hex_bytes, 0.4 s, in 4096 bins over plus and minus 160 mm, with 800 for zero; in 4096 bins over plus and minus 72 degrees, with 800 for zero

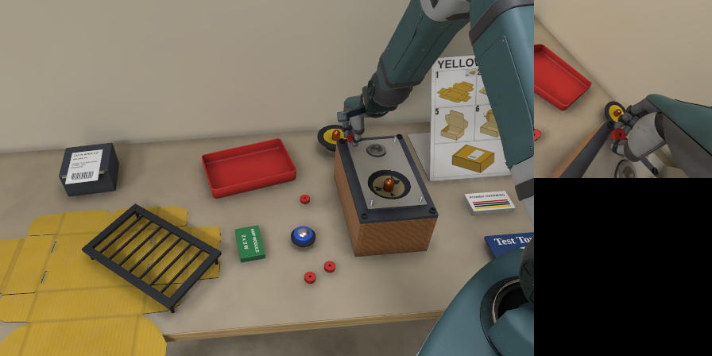R 177 687 847, 0 100 0, -17 0 99, 16, tips 15 32 124, 24 63 125, 6 62 124. Base. Camera 839, -2 69 72, 100 3 0

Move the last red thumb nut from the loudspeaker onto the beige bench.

8FC7D66DA8007FE7D0FCA800800800800800800800800800800800800
